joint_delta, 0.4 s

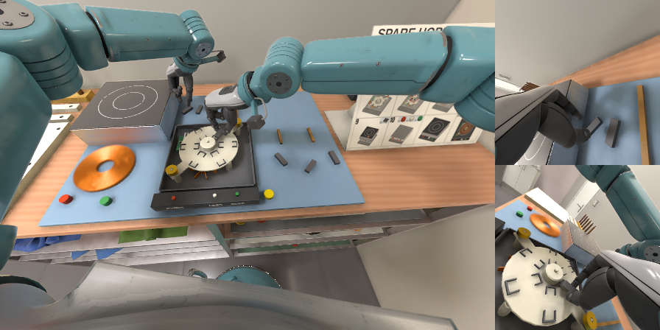R joints 112 12 -102 94 89 -34 15, 488 125 85, 5 17 -98, 31 93 18, 3, tips 15 33 124, 16 57 126, 6 45 62. L joints 114 22 -116 64 75 -94 96, 637 291 56, -18 10 -98, -49 -87 0, 11, tips 15 -28 124, 15 -65 125, 6 -43 74. Torso joints 238. Base. Camera 168 10 391, 57 7 -82, 13 -99 0

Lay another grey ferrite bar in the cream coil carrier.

R493490499488484510508498t501511497i502487495m500500500 L500500500500500500500501t500500500i500499500m500500499
